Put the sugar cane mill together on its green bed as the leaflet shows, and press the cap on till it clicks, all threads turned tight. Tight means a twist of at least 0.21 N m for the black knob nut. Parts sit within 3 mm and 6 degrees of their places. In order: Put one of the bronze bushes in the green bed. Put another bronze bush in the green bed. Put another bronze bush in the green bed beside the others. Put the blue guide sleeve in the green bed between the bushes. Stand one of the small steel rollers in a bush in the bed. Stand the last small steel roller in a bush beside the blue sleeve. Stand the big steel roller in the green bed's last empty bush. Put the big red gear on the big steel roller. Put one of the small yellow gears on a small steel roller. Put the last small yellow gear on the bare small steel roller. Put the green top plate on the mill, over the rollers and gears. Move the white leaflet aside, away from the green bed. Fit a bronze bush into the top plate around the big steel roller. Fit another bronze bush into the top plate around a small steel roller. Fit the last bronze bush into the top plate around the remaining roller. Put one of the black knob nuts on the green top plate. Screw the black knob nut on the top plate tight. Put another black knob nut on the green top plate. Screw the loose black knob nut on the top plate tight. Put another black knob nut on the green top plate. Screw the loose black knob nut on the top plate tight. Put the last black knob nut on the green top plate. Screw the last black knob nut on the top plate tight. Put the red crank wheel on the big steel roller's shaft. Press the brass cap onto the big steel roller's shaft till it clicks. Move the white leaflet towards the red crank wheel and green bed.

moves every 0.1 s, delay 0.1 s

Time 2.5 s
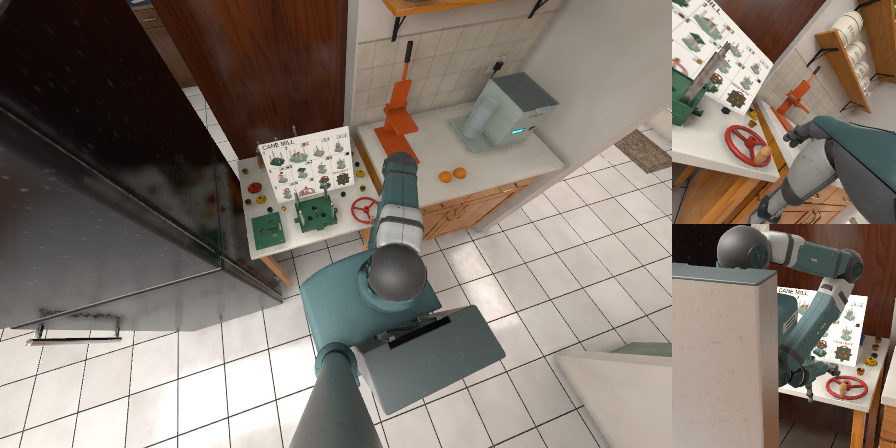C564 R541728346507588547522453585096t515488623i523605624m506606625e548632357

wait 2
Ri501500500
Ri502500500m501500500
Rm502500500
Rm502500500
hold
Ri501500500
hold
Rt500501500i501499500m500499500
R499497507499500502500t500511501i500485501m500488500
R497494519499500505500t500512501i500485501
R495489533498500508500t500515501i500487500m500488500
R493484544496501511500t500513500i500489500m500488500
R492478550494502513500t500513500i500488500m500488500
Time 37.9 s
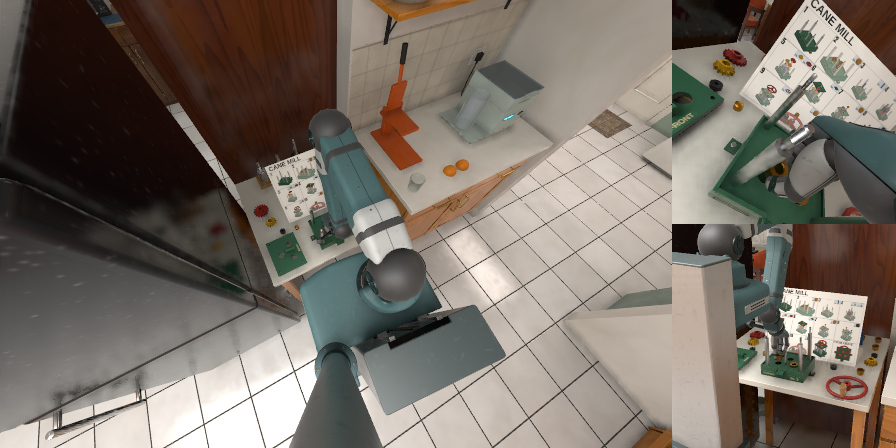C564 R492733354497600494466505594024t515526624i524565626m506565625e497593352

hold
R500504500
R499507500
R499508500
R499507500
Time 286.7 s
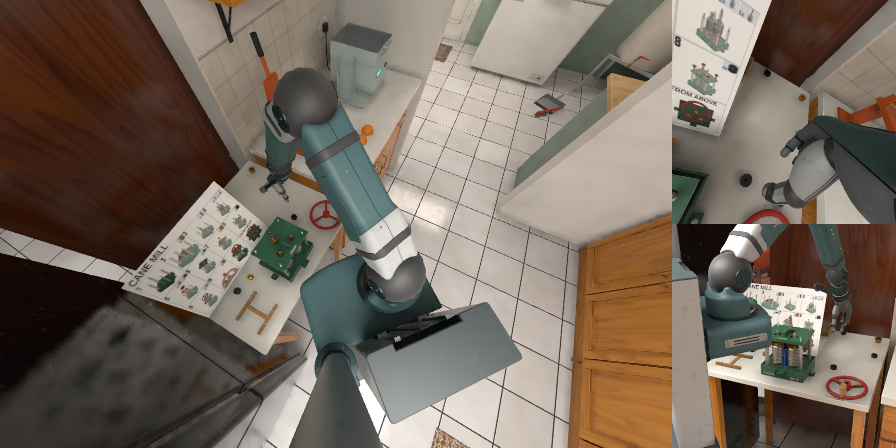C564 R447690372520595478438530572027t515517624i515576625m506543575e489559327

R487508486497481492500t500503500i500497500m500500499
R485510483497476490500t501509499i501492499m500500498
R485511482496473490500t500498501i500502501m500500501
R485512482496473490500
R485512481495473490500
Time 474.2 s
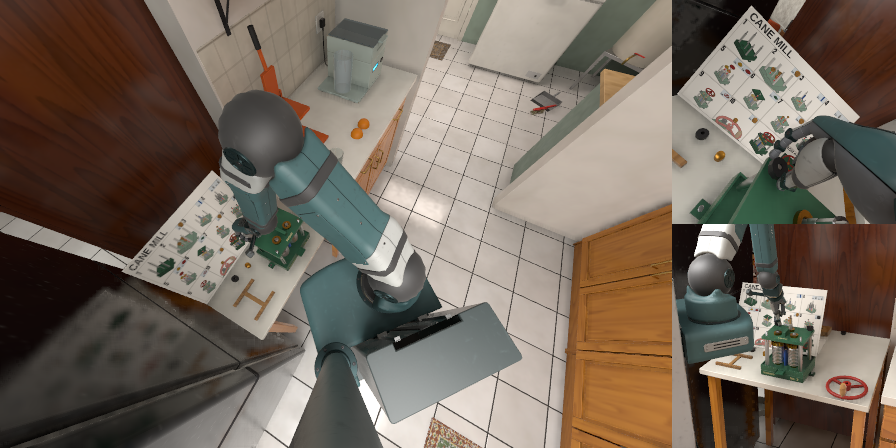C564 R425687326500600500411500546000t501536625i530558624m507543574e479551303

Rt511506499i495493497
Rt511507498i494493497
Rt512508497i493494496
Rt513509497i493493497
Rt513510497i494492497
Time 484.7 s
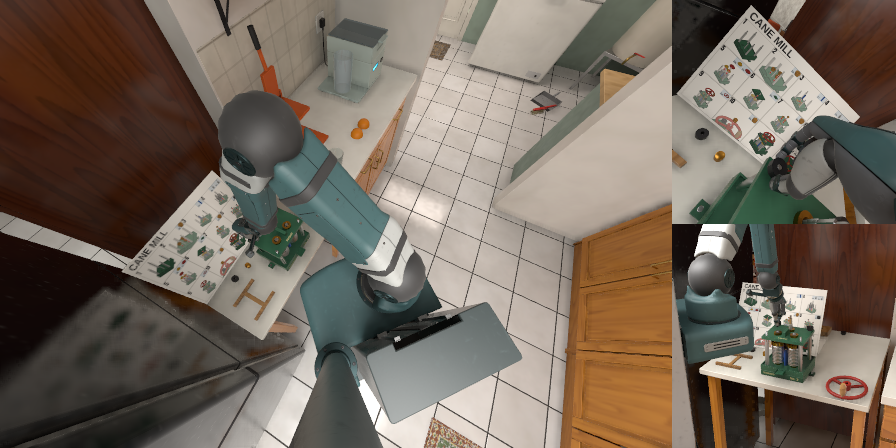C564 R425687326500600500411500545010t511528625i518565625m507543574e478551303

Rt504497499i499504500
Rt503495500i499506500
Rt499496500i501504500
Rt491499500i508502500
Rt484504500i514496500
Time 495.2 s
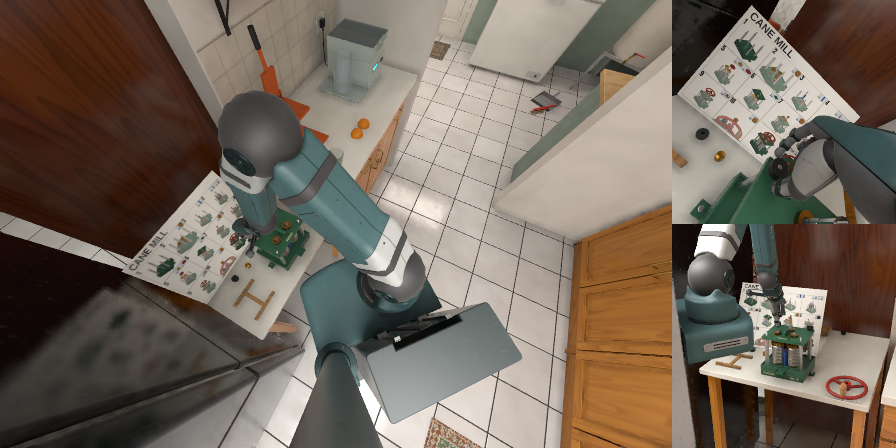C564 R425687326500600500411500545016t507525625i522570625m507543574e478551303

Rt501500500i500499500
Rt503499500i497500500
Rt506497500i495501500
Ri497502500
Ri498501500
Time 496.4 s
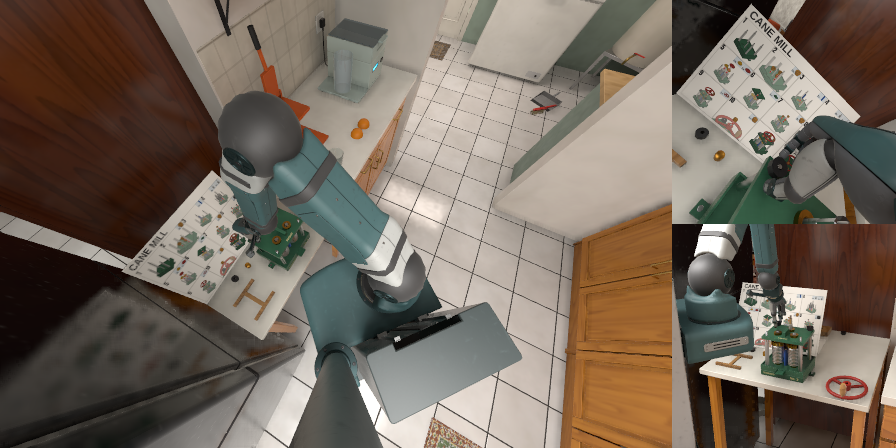C564 R425687326500600500411500546021t515522625i515572625m507543574e478551303

R500500500t500506500i500495500
Rt500506500i500495500
Rt500503500i500495500
Rt500500499i500497500
Rt500505498i500496498
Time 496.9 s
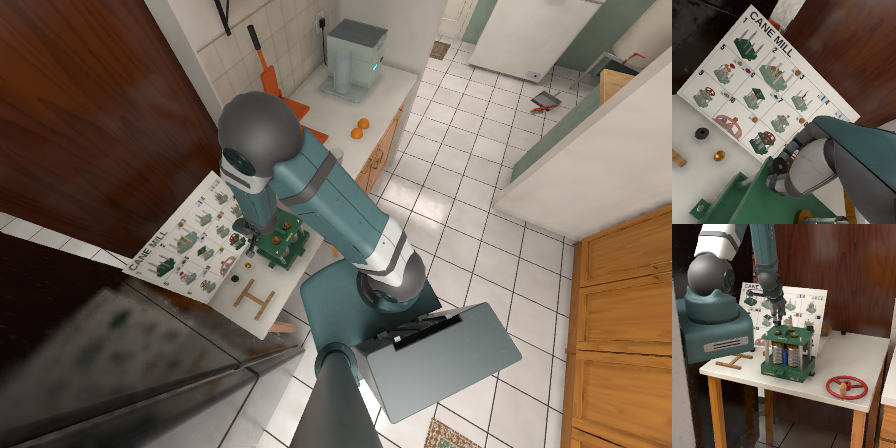C564 R425687326500600500411500546012t515527625i515566626m507543574e478551303

R500500500t501510497i501492497m500500497
Rt501514497i502489497
Rm500500497
Rm500500497
Rt501512497i501489497m500500497
Rm500500497
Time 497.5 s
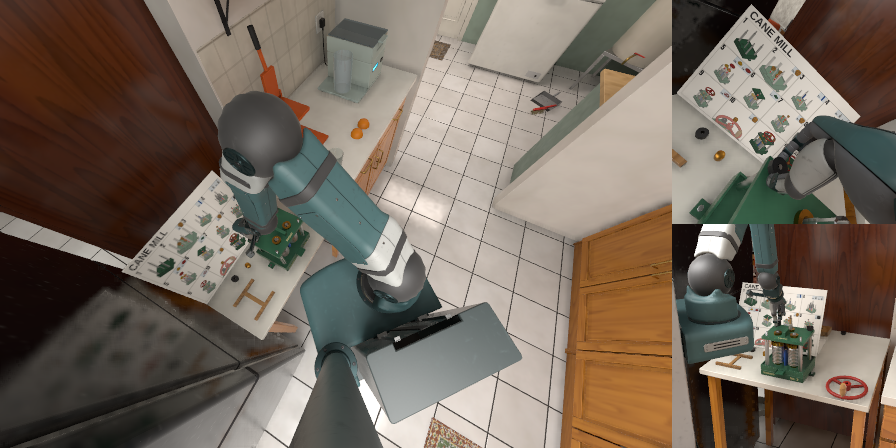C564 R425687326500600500411500546010t515529624i516565625m507544570e478551303

hold
Rm500500497
hold
hold
Rm500500497
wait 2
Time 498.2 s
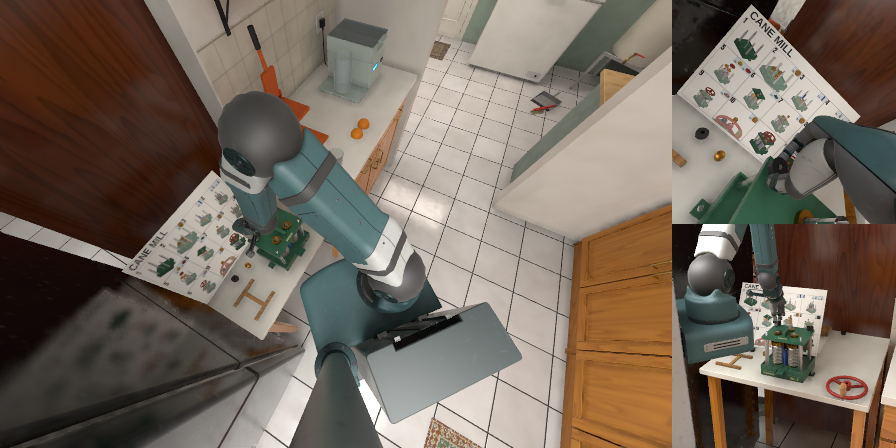C564 R425687326500600500411500546010t515529624i515565625m507544565e478551303

Rm500501499
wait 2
Rt501510498i501491498m500500501
Rt500498500i500502500m500499502
Rt499495500i501505500m500499503
Rt495497500i505504500m500500503
Rt489501500i511500500m500500503
Rt485506500i514495500
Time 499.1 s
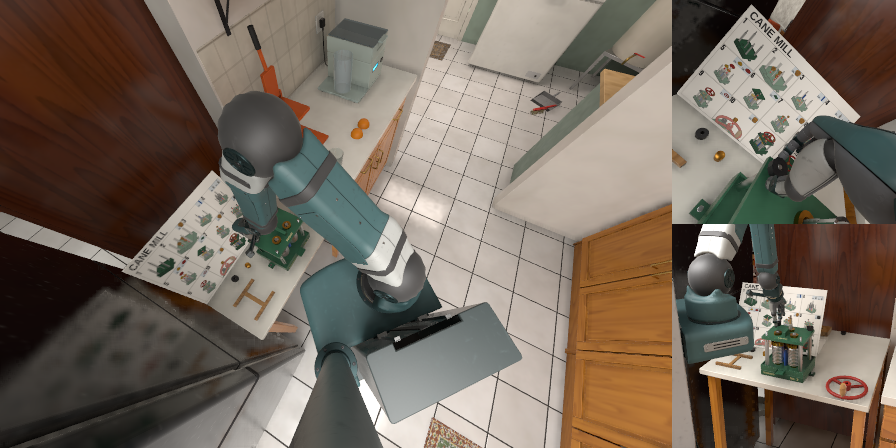C564 R425687326500600500411500546016t514525625i517569625m507544566e478551303

Rt487507500i512493500m500500502
Rt495509499i504491499
Rt505511499i497489498
Rt511514499i493487497m500500501
Rt512508500
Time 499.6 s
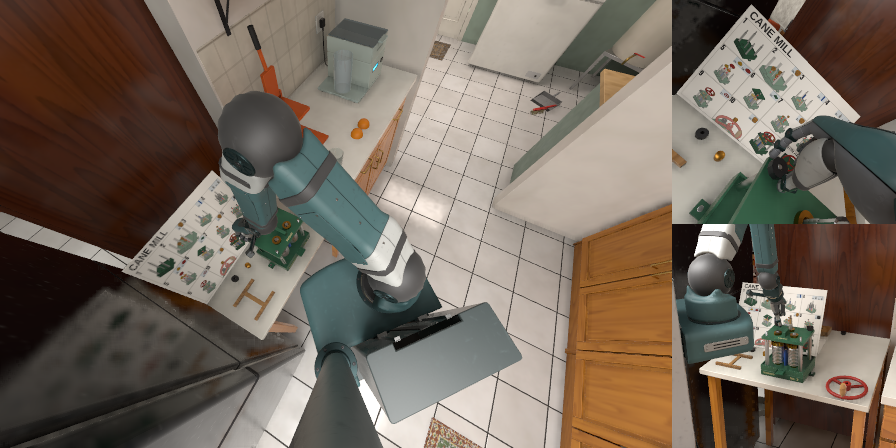C564 R425687326500600500411500546001t500535624i529559625m507544568e478551303

Ri495492497
Rt512507499i495492497m500500501
Rt513507498i494492496
Rt514508497i493492496
Rt515508497i493492496
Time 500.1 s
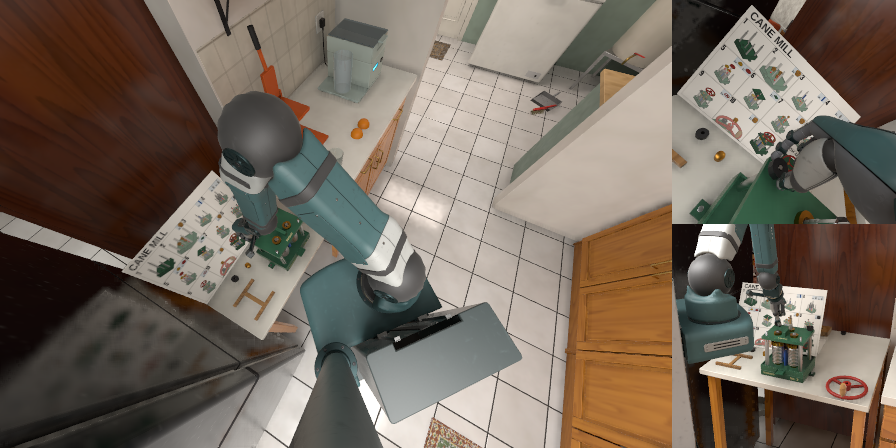C564 R425687326500600500411500545002t501534623i525560625m507544570e478551303

Rt517509498i493491497
Rt518510498i494491497
hold
Rt515497501i496503500
Rt515495501i497506500
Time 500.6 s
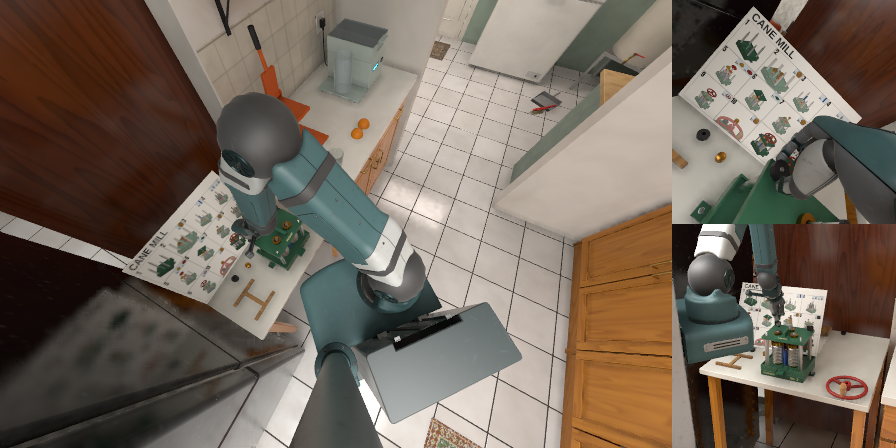C564 R424687325500600500411500545009t503529623i517563625m507544570e478552303

Rt514495501i497507500
Rt503498500i501504500
Rt492500500i508501500
Rt485504500i514496500
Rt484507500i515492500
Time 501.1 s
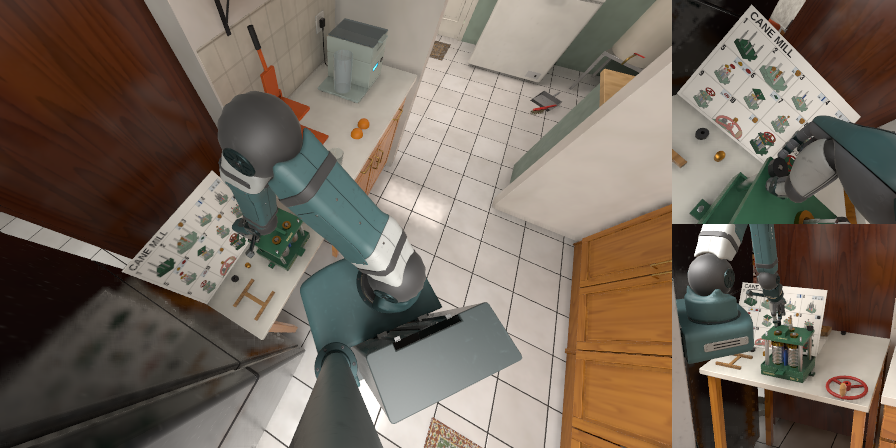C564 R425687326500600500411500545016t511525624i520569626m507544570e478551303

Rt491509500i509492500
Rt500511500i500490499
Rt508513499i493487497
Rt510513498i492487496
Rt511508499i494491497
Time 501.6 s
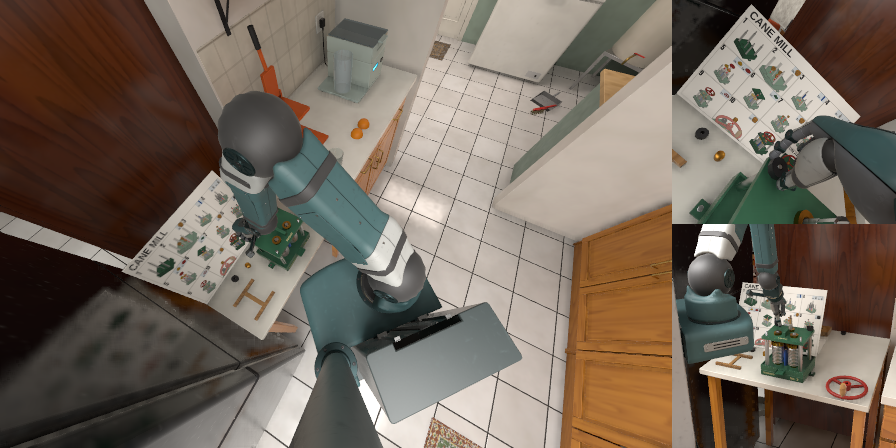C564 R425687326500600500411500546001t501535625i529559625m507544570e478551303

Rt511507499
Rt512507498i494492496
Rt513508498i494492496
Rt514508498i493492496
Rt516509497i494491496
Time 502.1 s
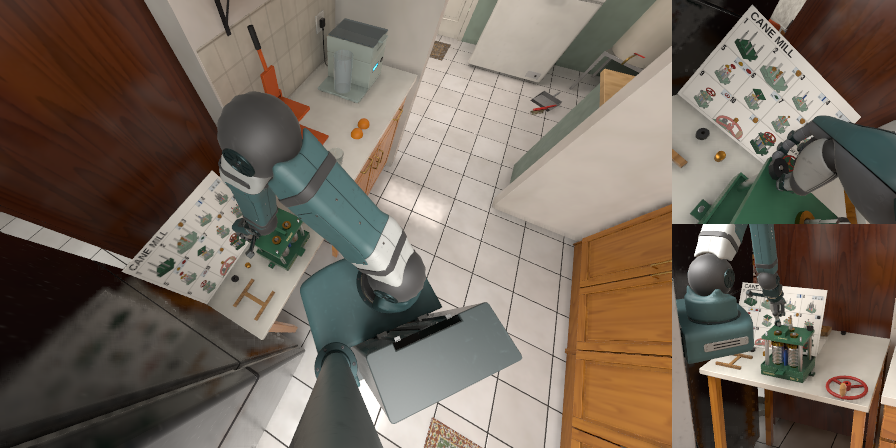C564 R425687326500600500411500545003t501534624i524560625m507544570e478551303

Rt517510497i494491496
hold
Rt517512498i497490497
Rt514508499i498493498
Rt514500501i497501500
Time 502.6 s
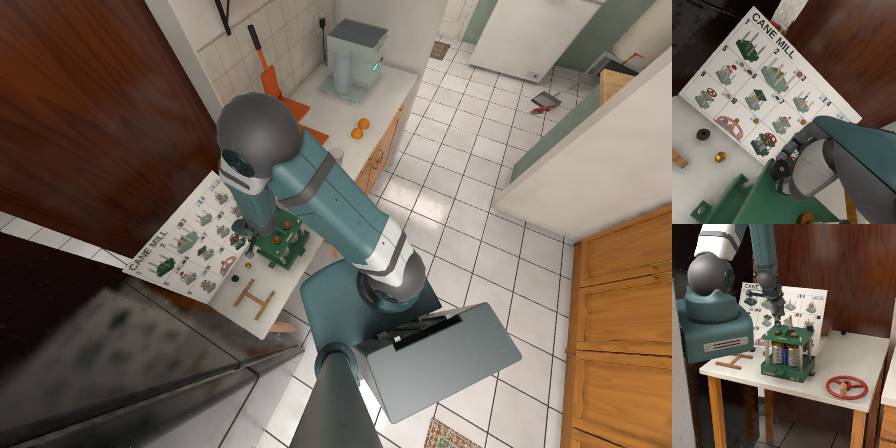C564 R424687325500600500411500545008t502531623i517563625m507544570e478552303

Rt514494501i497507500
hold
hold
Rt500499500i500501500
Ri501500500
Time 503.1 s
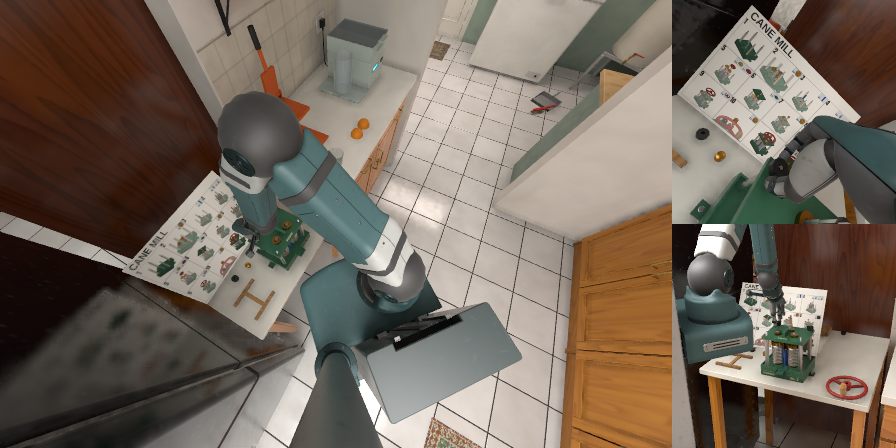C564 R425687326500600500411500545017t516525624i514570625m507544570e478551303

Rt501500500i501500500
Rt501500500m500500502
Rt500499500m499499504
hold
Rt499495500i500504500m499500502
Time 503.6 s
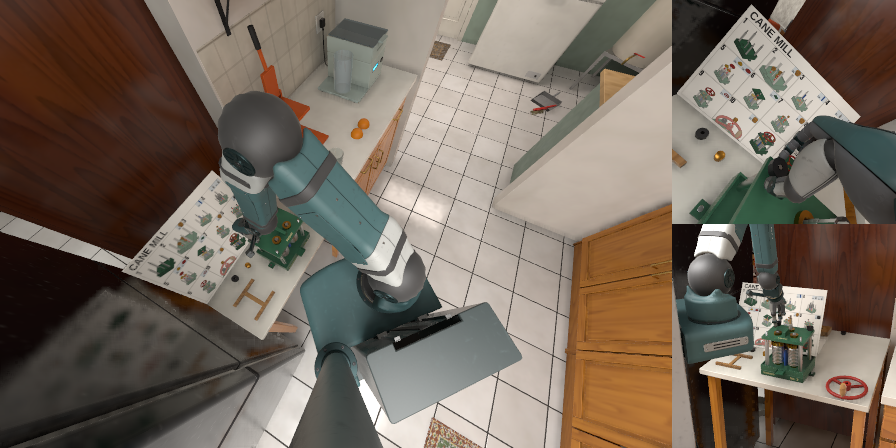C564 R425687326500600500411500546017t516524624i515570625m506543573e478551303

Rm500501501
hold
hold
R500494501
R499483501
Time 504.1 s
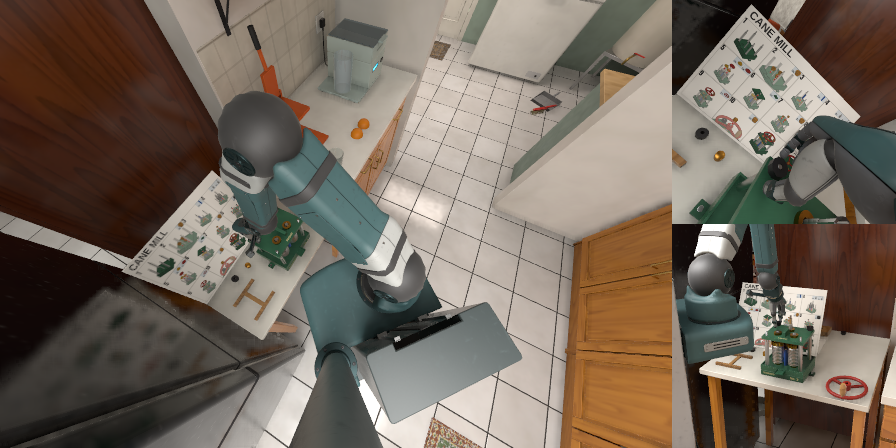C564 R425687326500600500411500546024t515520624i515574625m506544574e478551303

R492473507499502500500
R479469519498504500500
R467471529498505500500
R461475534498506500500
R460477535497506501500
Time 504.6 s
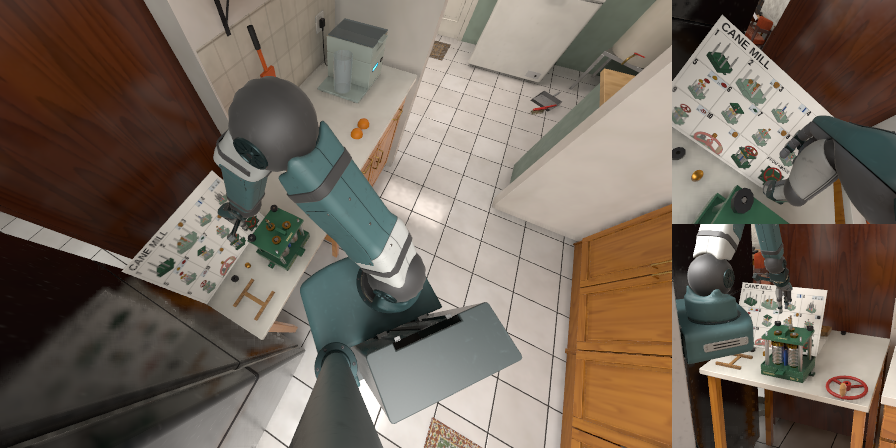C564 R415674334500600498414501550024t515520624i515574625m506544574e484546301

R461477535498506501500
R462476535498506502500
R464476533498506502500
R468477529499505502500
R474480524499504502500
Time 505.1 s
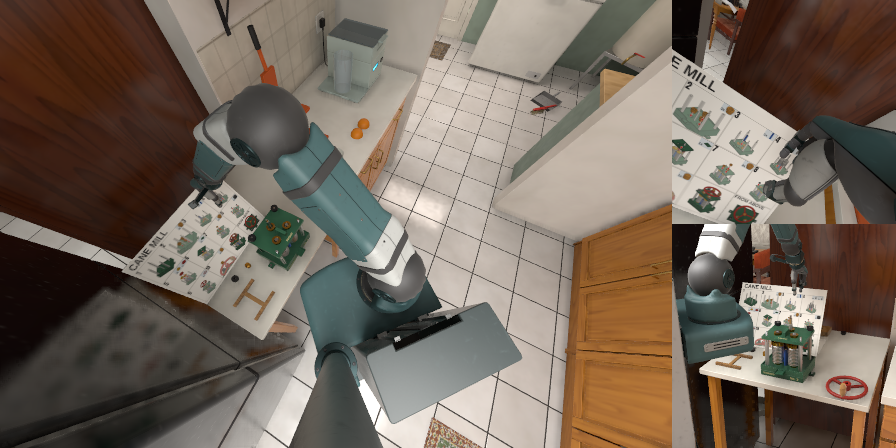C564 R394661353497600493420502560024t515520624i515574625m506544574e479552307

R483486517
R492493508500501501500
hold
hold
hold
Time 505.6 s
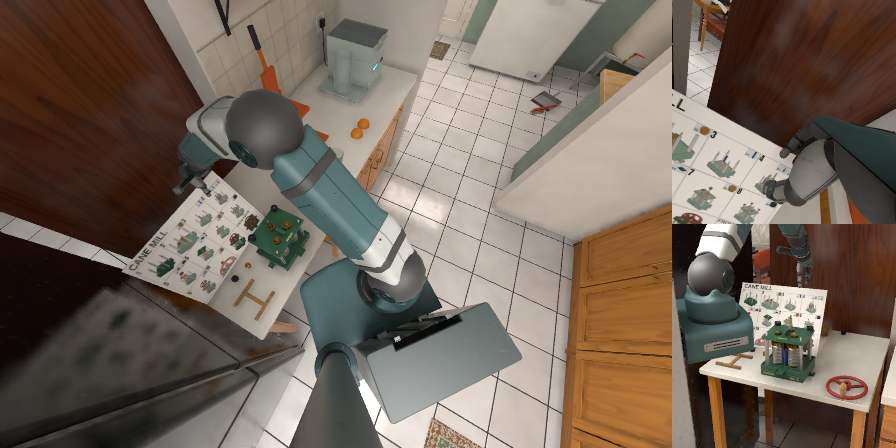C564 R389657357496600492421501562024t515520624i515574625m506544574e478554308

B503500500
B514500500
R500500501 B530500500
B544500500
B553500500
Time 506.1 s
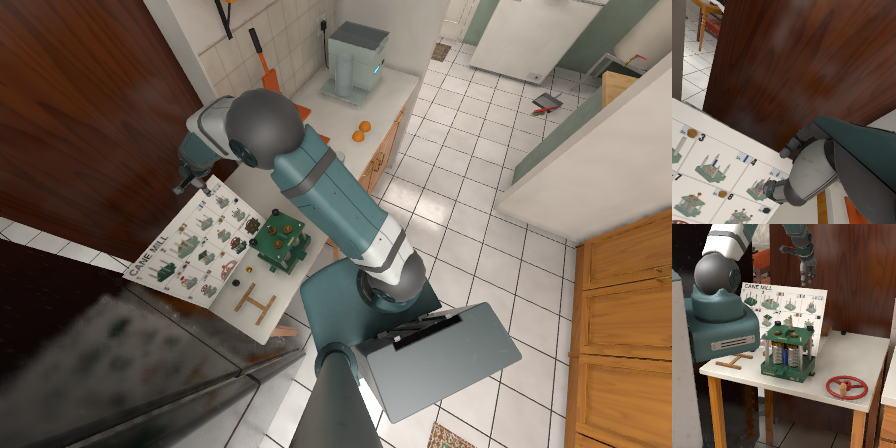C564 R389657357496600493421501562024t515520624i515574625m506544574e478554309

B556500500
B553500500
B544500500
B529500500
hold
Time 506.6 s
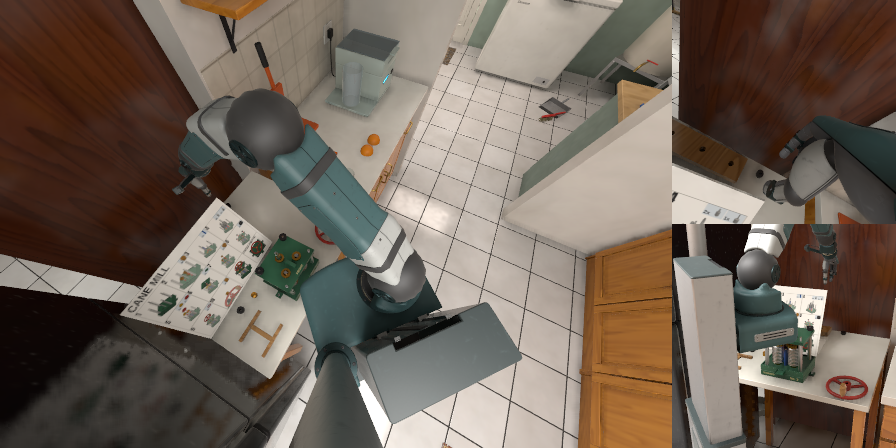C564 R389657357496600492421502562024t515520624i515574625m506544574e479554306

hold
hold
hold
hold
hold
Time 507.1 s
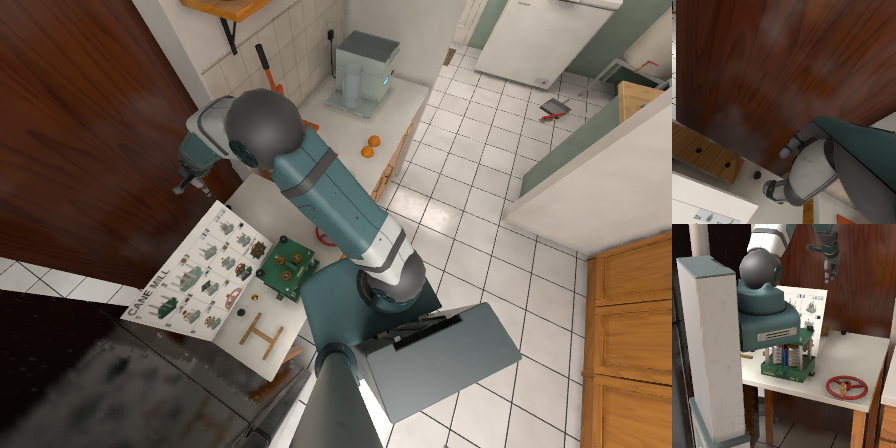C564 R389657357496600492421501562024t515520624i515574625m506544574e478554308

hold
hold
hold
R499502502
R495508506499501500500
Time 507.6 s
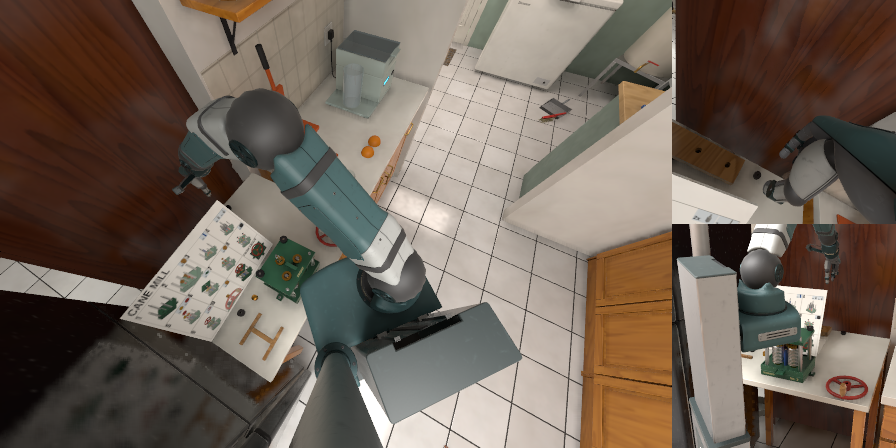C564 R389657357496600493421501562024t515520624i515574625m506544574e478554308

R490516512498503500500
R483526519497505501500
R479534524497506501500
R479539525498506502500
R483541524499505502500
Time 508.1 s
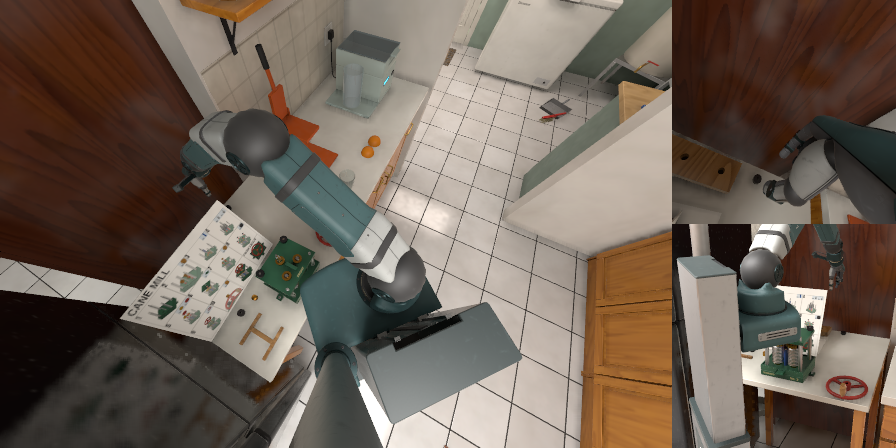C564 R381669365495599489426504567024t515520624i515574625m506544574e471565314

R487543522500504502500
R491545521501503502500
R493547519501503503500
R495548517502502503500
R496549516502502503500
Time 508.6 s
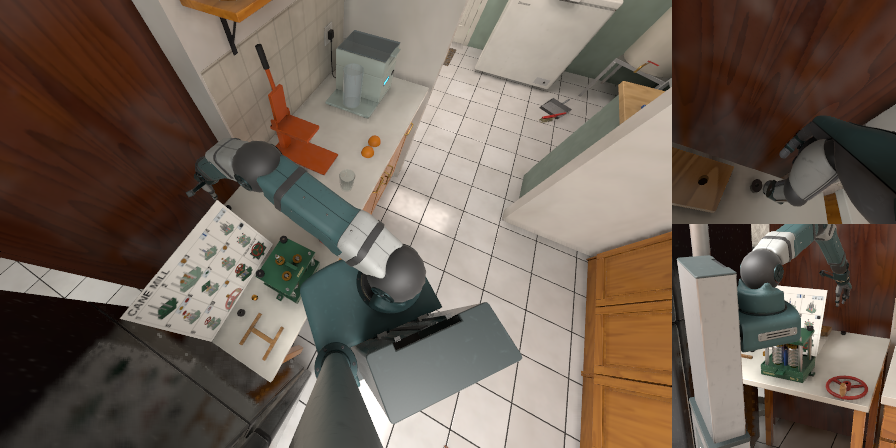C564 R375692376491599488430502571024t515520624i515574625m506544574e464588322

R497549515
R498546512502501502500
R499542508
R500534504
R500527502
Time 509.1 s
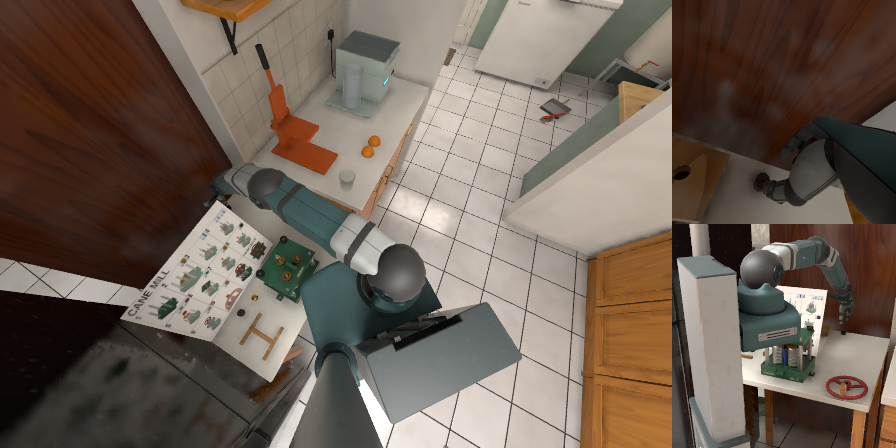C564 R374717381489599491431499572024t515520624i515574625m506544574e462616326

R500517501
R500510501
R500503500
hold
hold
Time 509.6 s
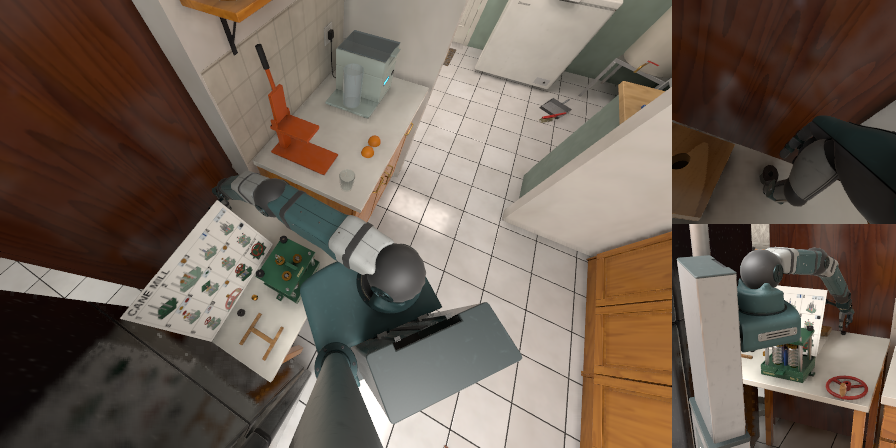C564 R374722382488599491431498572024t515520624i515574625m506544574e462621325

hold
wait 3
R500507500
R500513501
R500516501
R500514500500500501500
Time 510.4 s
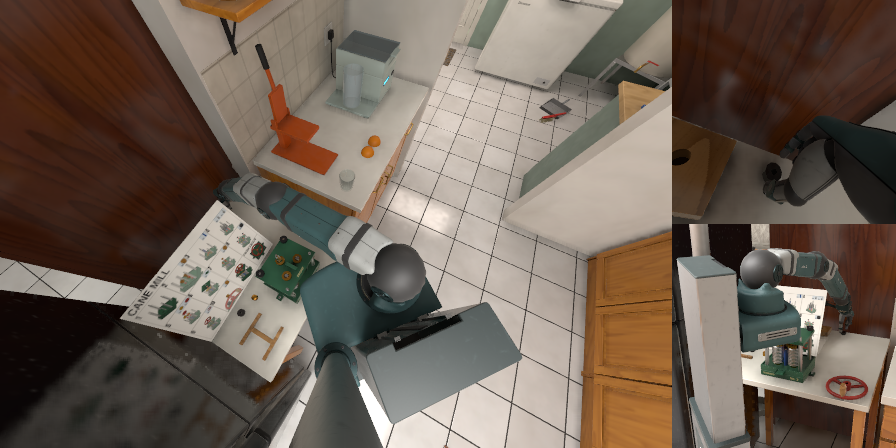C564 R374726382489599491431499572024t515520624i515574625m506544574e463627325

R501510500
R500506500
hold
hold
hold
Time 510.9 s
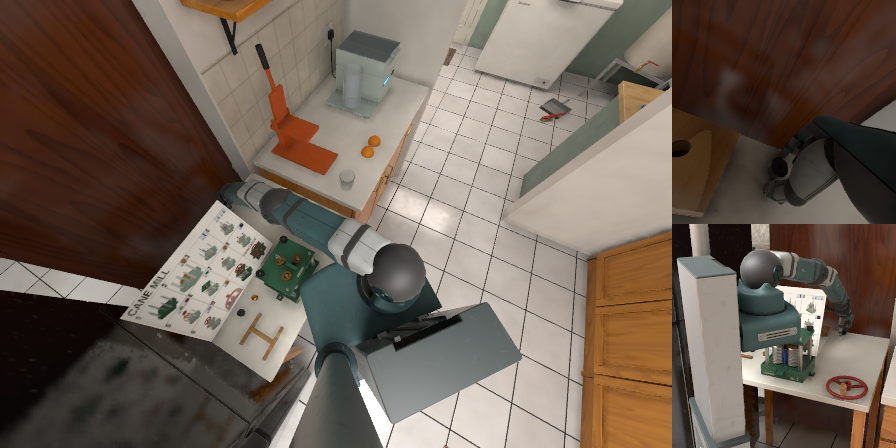C564 R374729382488599491431498573024t515520624i515574625m506544574e463631325

hold
hold
R500500500500500500500
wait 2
R500489500
R501476500
R500460500
R501457500
R500474500
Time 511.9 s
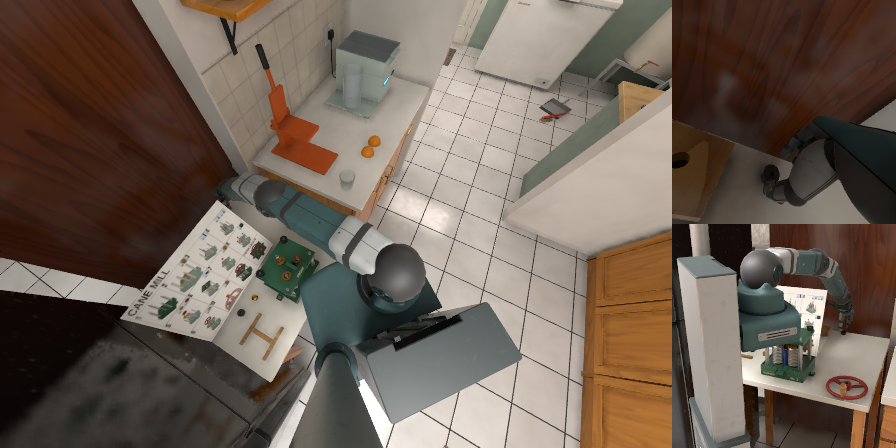C564 R374720382488599491431498573024t515520624i515574625m506544574e462619326

R501500500
R500517500
R500521501
R500516500
R500510500
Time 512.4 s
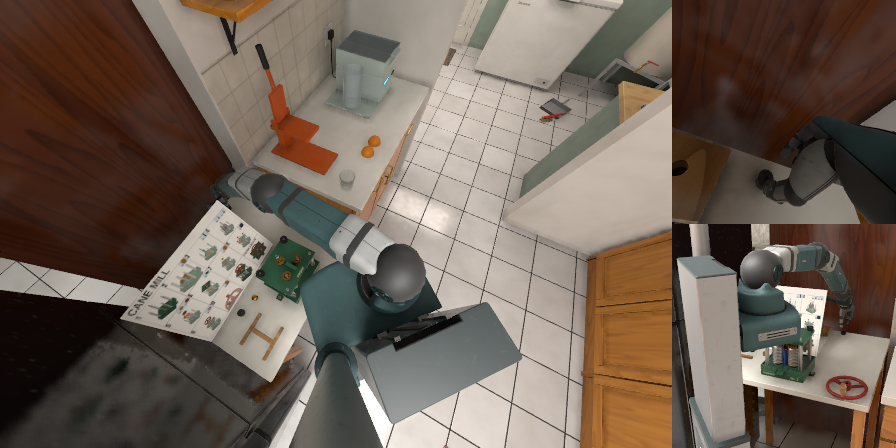C564 R374719382488599491431498573024t515520624i515574625m506544574e462618326

R500504500
hold
hold
hold
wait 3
R500507500
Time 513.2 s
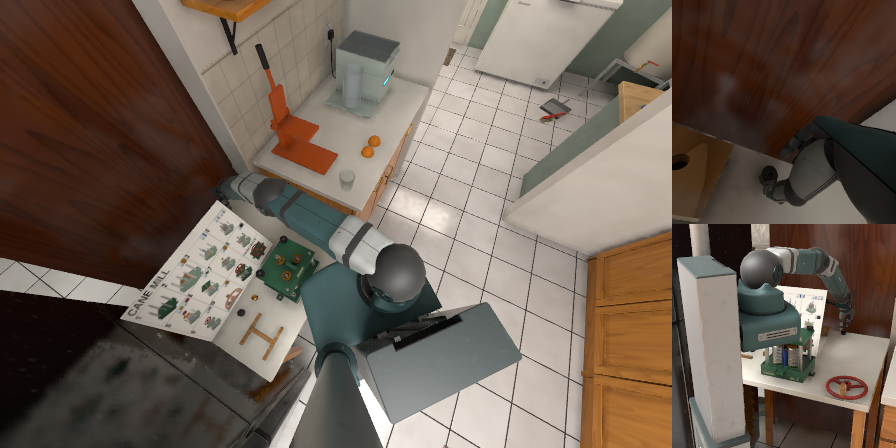C564 R374722382488599491431498573024t515520624i515574625m506544574e462621326

R500513500
R500516499
R500514499
R500510500
R500506500
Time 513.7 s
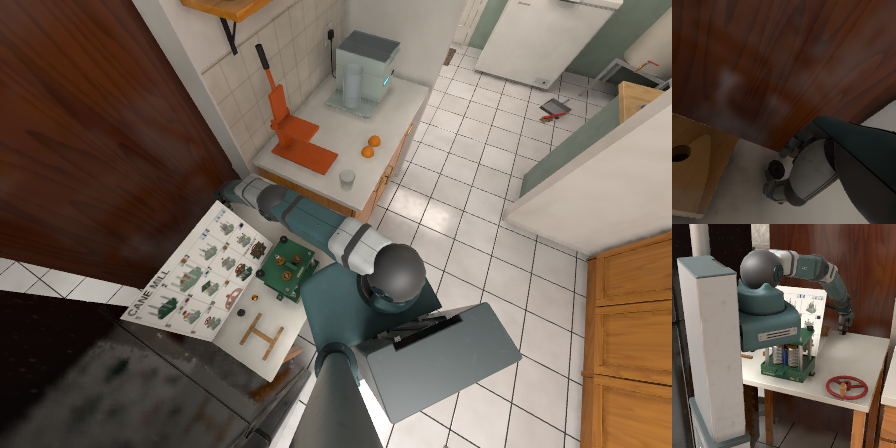C564 R374727382488599491431498572024t515520624i515574625m506544574e463628325

hold
R500501500
hold
hold
hold
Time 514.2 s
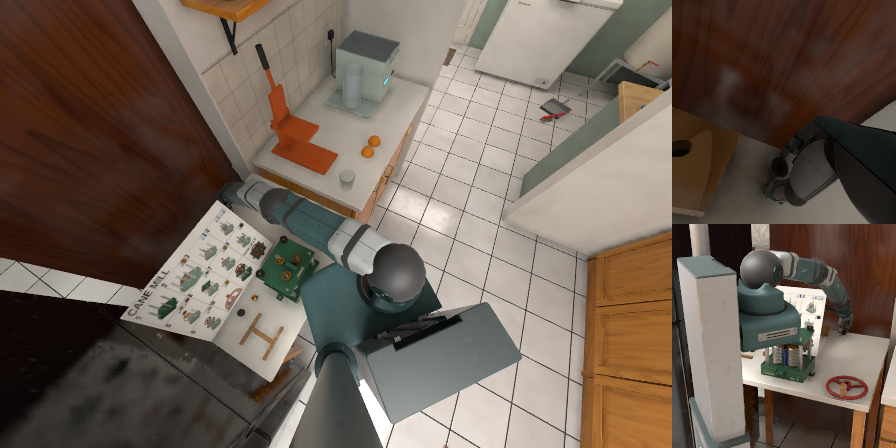C564 R374729382488599491431498573024t515520624i515574625m506544574e463630325

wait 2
R500488500
R500475500
R500461501
R501458500
R501475500
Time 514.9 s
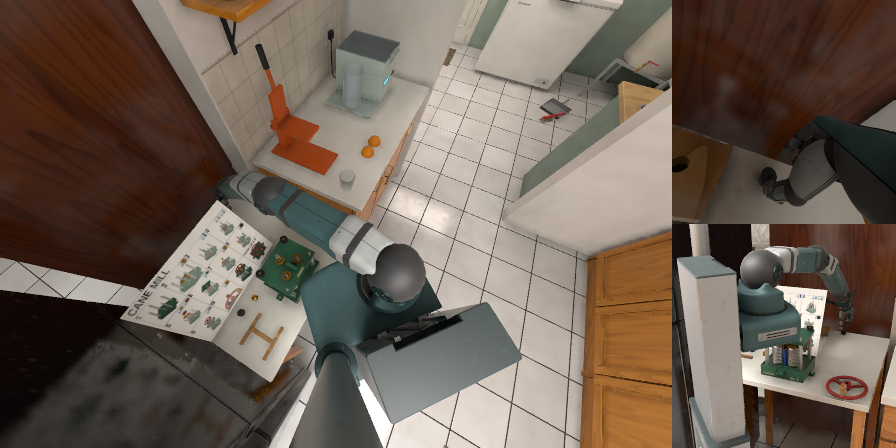C564 R374718382487599492431497573024t515520624i515574625m506544574e462619326

R501499500
R500517500
R499521500
R500517500
R501509500
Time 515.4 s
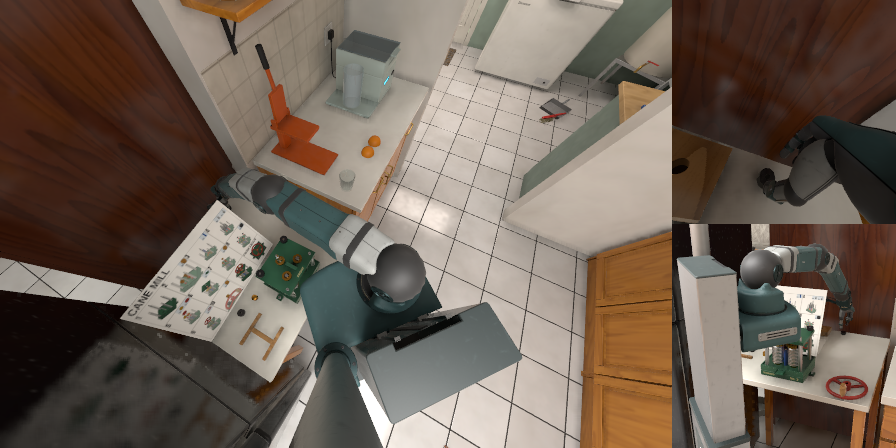C564 R374720382488599491431498573024t515520624i515574625m506544574e462618326

R501504500
hold
hold
hold
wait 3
R500506500
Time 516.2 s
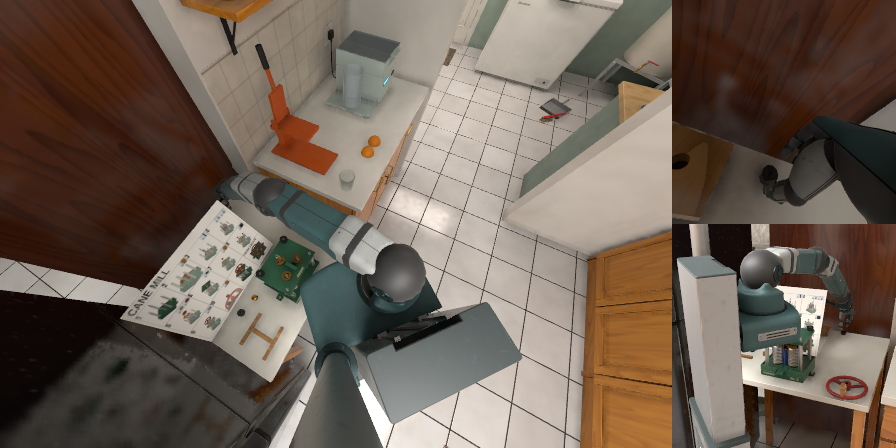C564 R374722382488599491431498573024t515520624i515574625m506544574e462621326

R499513500
R500517500
R500514500
R500510500
R500506500
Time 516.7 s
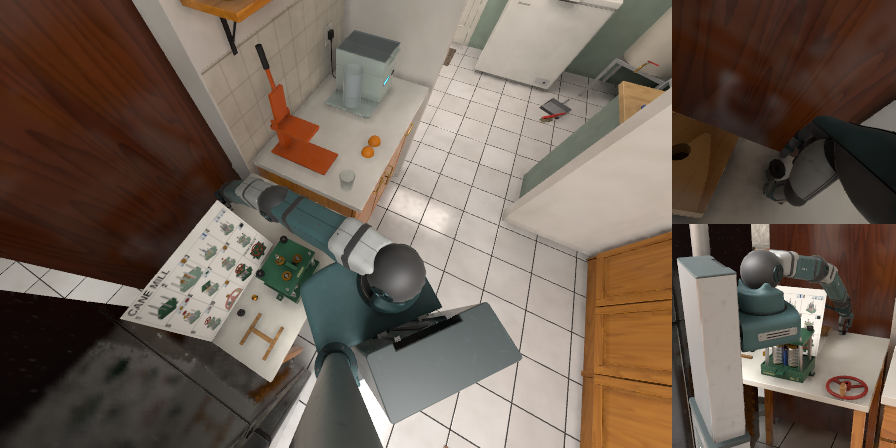C564 R374728382488599491431498573024t515520624i515574625m506544574e463628325

R500503500
hold
hold
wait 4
R500489500
R500476500
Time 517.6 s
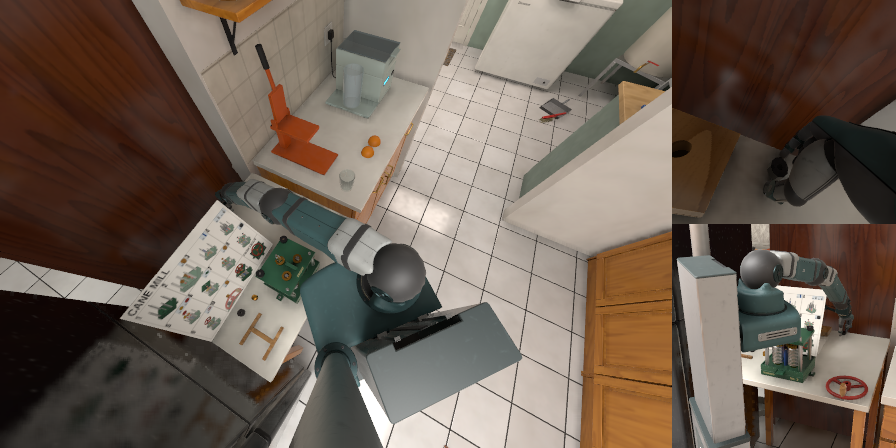C564 R374729382488599491431498573024t515520624i515574625m506544574e463630325

R500461500
R501458500
hold
R501499500
R500517500
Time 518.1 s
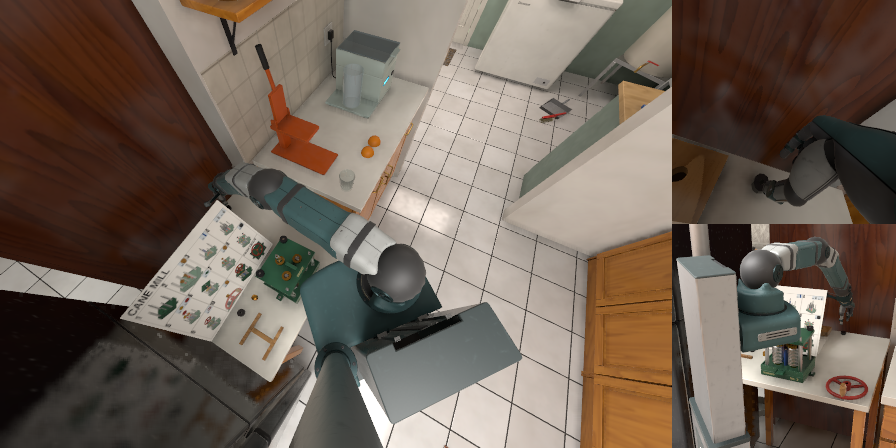C564 R374714382488599491431498573024t515520624i515574625m506544574e461613326

R500521500
R500517500
R500509500
R500504500
hold
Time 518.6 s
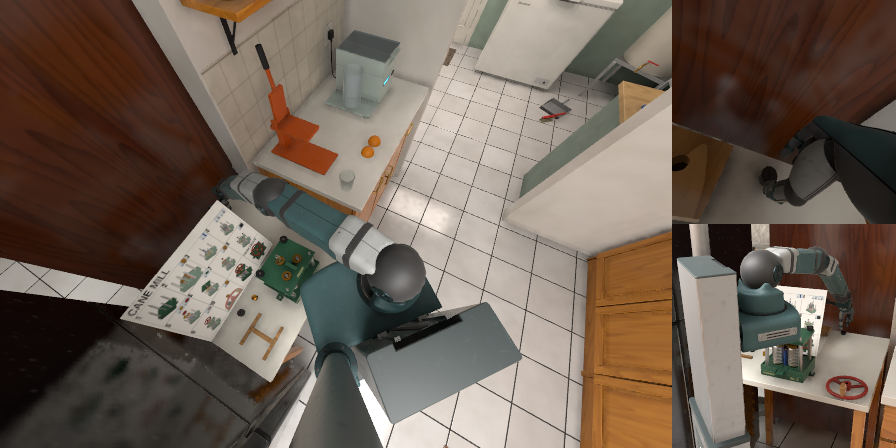C564 R374721382488599491431498573024t515520624i515574625m506544574e462620326

hold
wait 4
R501507500
R501514500
R500516500
R500513500
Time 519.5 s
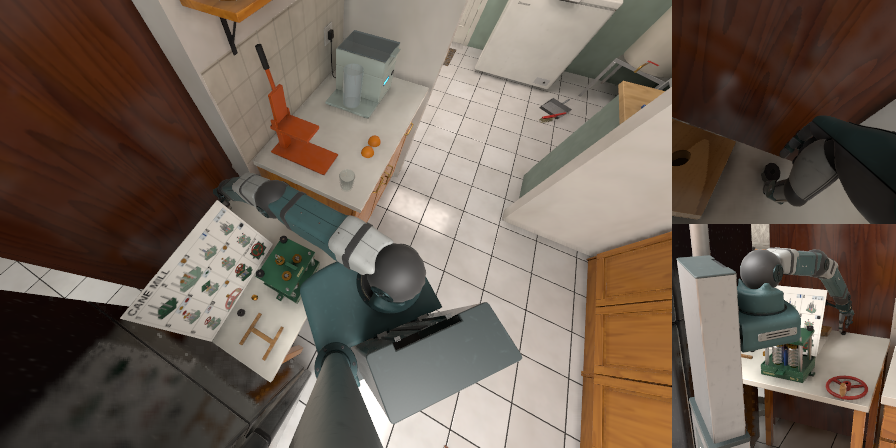C564 R374724382488599491431498573024t515520624i515574625m506544574e462624325

R500510500
R500507500
hold
hold
hold
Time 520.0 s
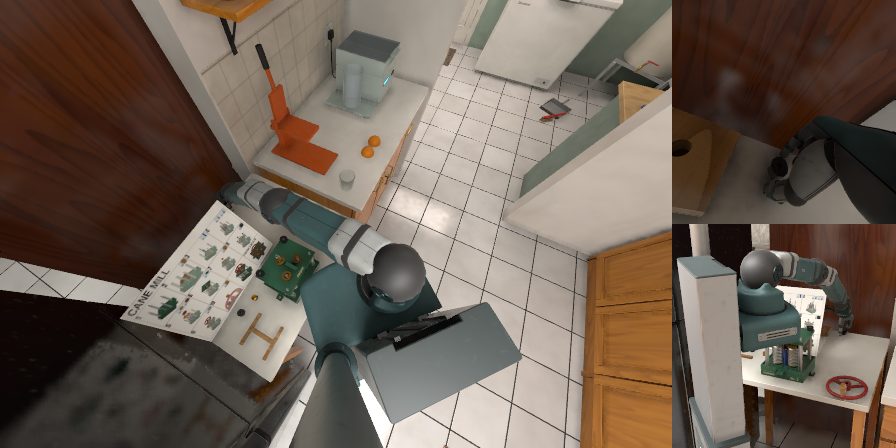C564 R374729382488599491431498573024t515520624i515574625m506544574e463630325

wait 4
Rt500505500i500496500
hold
Rt500505500i500496500
Rt500504500i500496500
Rt500504500i500496500
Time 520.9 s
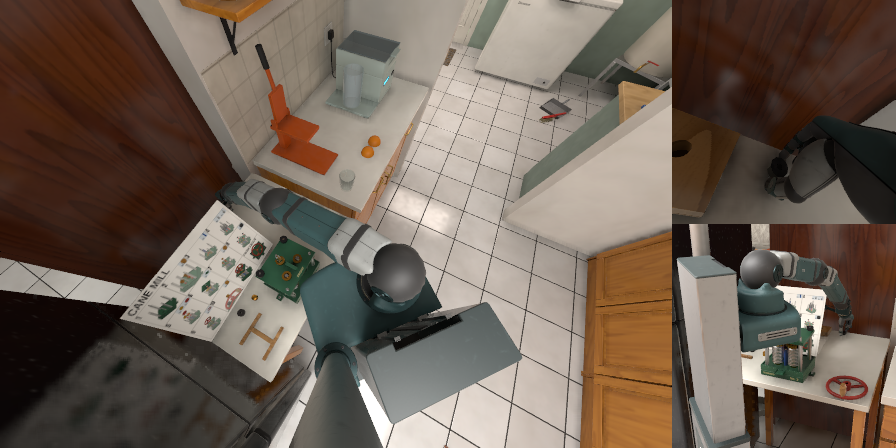C564 R374729382488599491431498573017t515525624i516570625m506544574e463630325

Ri500496500
Rt500504500i500496500
Rt500499500i500499500
Rt500504499i500496499m500500499
Rt501508498i501491498m500500497
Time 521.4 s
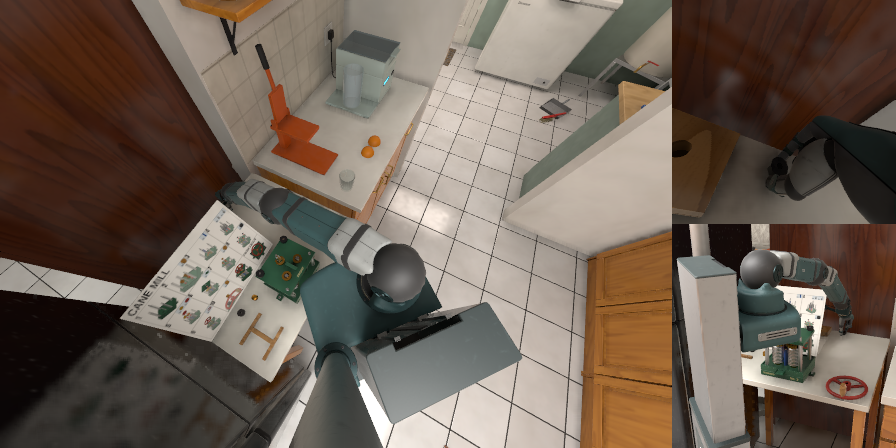C564 R374729382488599491431498573013t515527624i516567626m506544574e463630325

Rt501512497i501489497
Rm500500497
Rt500512497i501489497m500500497
Rm500500497
Rm500500497
